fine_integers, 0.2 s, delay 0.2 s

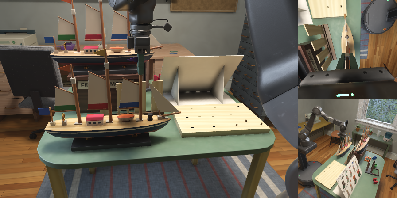R 587 192 298, 0 1 -100, -100 6 0, 14. Base. Camera -97 303 524, 88 -18 -44, -19 -98 2
58711,19224,29817,-21493,22865,81,1362,0,0,0

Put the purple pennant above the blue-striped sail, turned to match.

58621,19189,29870,-21479,22856,85,3162,0,7,-1
